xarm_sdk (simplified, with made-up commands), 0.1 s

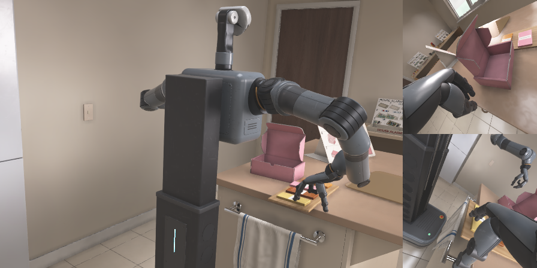R 220 -314 40, 1 3 -100, 11 99 3, 96, tips 17 -13 122, 29 106 123, 6 108 125, -13 40 67. L 479 195 155, -1 0 -100, -81 59 1, 10, tips 17 -34 124, 25 -61 125, 6 -60 125, -13 -40 66. Base. Camera -1009 -811 557, 74 63 -22, 65 -75 5
right.set_servo_cartesian([219.5, -314.4, 40.4, 178.1, 0.3, 173.6])
right.set_gripper_position(850)
right.move_thumb(17.4, -13.5, 121.6)
right.move_index(29.1, 106.2, 123.4)
right.move_middle(5.6, 107.6, 124.6)
right.move_ring(-13.1, 40.3, 66.7)
left.set_servo_cartesian([479.3, 194.6, 155.4, 179.5, -0.4, -126.1])
left.set_gripper_position(90)
left.move_thumb(17.1, -33.7, 123.6)
left.move_index(24.7, -60.5, 124.6)
left.move_middle(5.6, -60.2, 124.7)
left.move_ring(-13.1, -40.3, 66.3)
base.move(0.0, 0.0, 0.0)

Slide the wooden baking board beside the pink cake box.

right.set_servo_cartesian([189.9, -286.9, 34.5, 178.0, 0.1, 182.2])
right.move_thumb(17.9, -13.9, 121.3)
right.move_index(29.2, 105.4, 123.6)
right.move_middle(5.6, 106.7, 123.9)
right.move_ring(-13.3, 40.2, 65.9)
left.set_servo_cartesian([479.0, 194.8, 154.9, 179.5, -0.4, -126.2])
left.set_gripper_position(88)
left.move_thumb(17.4, -33.5, 123.6)
left.move_index(24.6, -60.6, 124.6)
left.move_middle(5.6, -59.8, 124.6)
left.move_ring(-13.3, -40.3, 66.4)
